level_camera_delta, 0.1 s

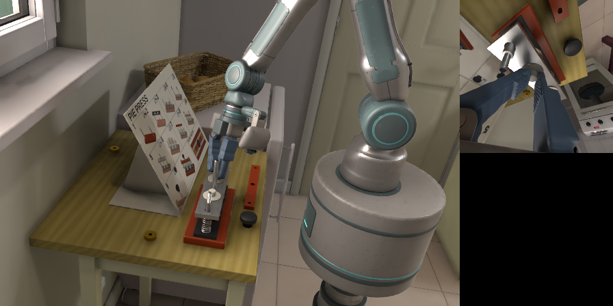R 38 594 985, -16 93 -34, 59 -18 -79, 12. Base. Camera 710, 5 47 88, 99 -11 0

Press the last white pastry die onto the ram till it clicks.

R500502500500500500495 B500500500
